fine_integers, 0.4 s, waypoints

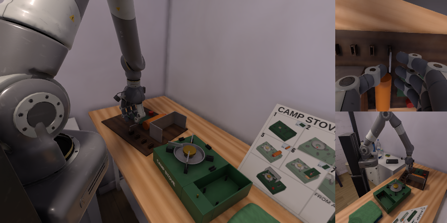R 539 -56 99, 6 5 -100, 62 78 8, 16, tips 0 -21 176, 30 18 178, 0 18 178, -30 18 178. Base. Camera -157 -255 508, 89 4 -46, 7 -100 5
53946,-5563,9927,10209,29222,1013,1594,0,-2080,17569,3034,1839,17789,0,1844,17769,-3034,1844,17782,0,0,0

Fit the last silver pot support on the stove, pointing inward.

53983,-5474,6113,10069,29168,1050,1606,0,-2056,17564,3034,1765,17779,0,1813,17762,-3034,1768,17772,-1,0,-3
